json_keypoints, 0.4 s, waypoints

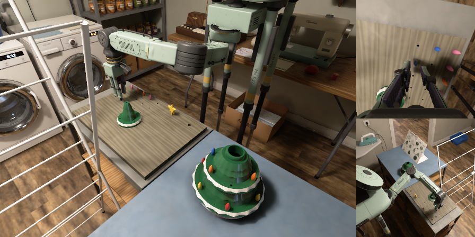R 611 -288 71, 0 0 -100, -99 -10 0, 24. Base. Camera 1077 446 591, -59 -49 -63, -64 77 1
{"arm": {"points": [611.3, -288.0, 191.2, 633.0, -285.3, 71.2, 589.2, -289.7, 71.2]}, "base": [0.0, 0.0, 0.000]}

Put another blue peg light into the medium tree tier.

{"arm": {"points": [612.3, -287.2, 167.2, 634.2, -284.9, 47.2, 590.4, -289.3, 47.2]}, "base": [0.0, -0.1, 0.000]}
